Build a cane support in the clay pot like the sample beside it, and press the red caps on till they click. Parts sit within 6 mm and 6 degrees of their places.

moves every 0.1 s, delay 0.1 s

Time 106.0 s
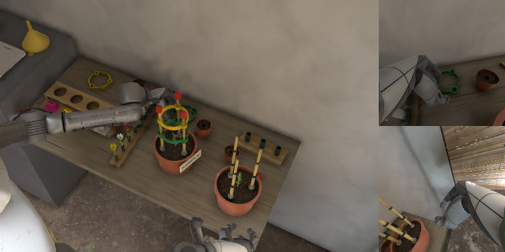C553 R533761362526561575594503465015t515528634i516573636m507547580r489544571e501753256 L483805499544588483465500406033t513483634i517415636m507453580r489456572e365760449

L509518494500502500500t501496500i500506500
L512522493
L512521494t501496500i500506500
L510519496t501497500i500507499
L508516497t501497500
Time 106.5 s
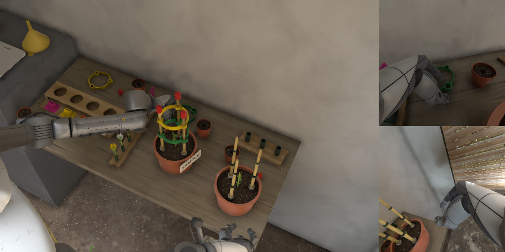C553 R533761362526561575594503465015t515528634i516573636m507547580r489544571e501753256 L488813497544588482463500407025t514479634i516422636m507453580r489456572e371762446

L504510498t501496500i500506500
hold
Lt501497500i500504500
Lt500497501i500506500
Li500506500
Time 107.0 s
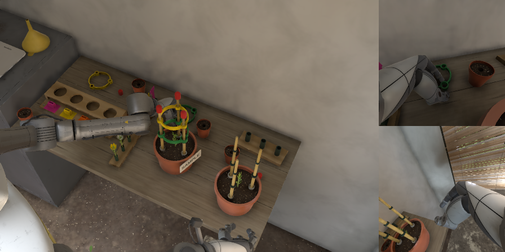C553 R532760362526560575594503465015t515528634i516573636m507547580r489544571e501753256 L490815496544588482463500407018t514475634i517429636m507453580r489456572e374762444

Lt501496500i500505500
Lt501493500i500506500
Li500506500
Lt501493500i501506500
Lt501496499i501503499
